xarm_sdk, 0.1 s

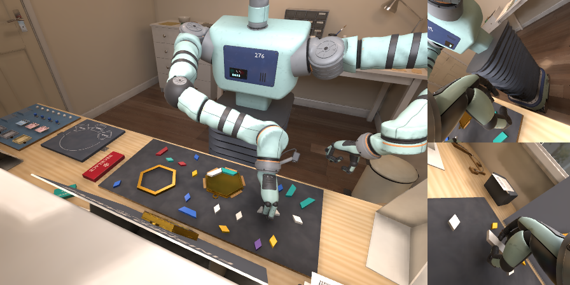R 489 191 39, 4 1 -100, 96 28 4, 6, tips 15 25 90, 15 50 91, 5 37 55. L 297 341 107, -2 -3 -100, 57 82 -4, 15, tips 14 -20 90, 14 -59 91, 5 -36 62. Base. Camera 891 210 543, -74 -33 -59, -41 91 1
right.set_servo_cartesian([489.1, 191.5, 39.3, 177.8, 0.0, 106.0])
right.set_gripper_position(60)
right.move_thumb(15.2, 25.3, 90.2)
right.move_index(15.2, 50.1, 91.3)
right.move_middle(5.4, 37.1, 55.3)
left.set_servo_cartesian([297.4, 340.6, 106.6, -177.9, -0.2, 145.3])
left.set_gripper_position(161)
left.move_thumb(13.7, -19.8, 90.4)
left.move_index(14.0, -58.8, 91.4)
left.move_middle(5.3, -36.4, 62.2)
base.move(0.0, 0.0, 0.0)

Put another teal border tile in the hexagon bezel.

right.set_servo_cartesian([472.5, 171.8, 43.3, 178.1, -0.1, 122.8])
right.set_gripper_position(0)
right.move_thumb(15.6, 30.7, 88.0)
right.move_index(16.2, 44.5, 88.4)
right.move_middle(5.4, 37.1, 53.7)
left.set_servo_cartesian([311.9, 331.0, 102.0, -178.0, -0.1, 145.3])
left.set_gripper_position(158)
left.move_thumb(13.8, -19.5, 90.4)
left.move_middle(5.3, -36.9, 61.6)
base.move(0.1, -0.2, 0.0)
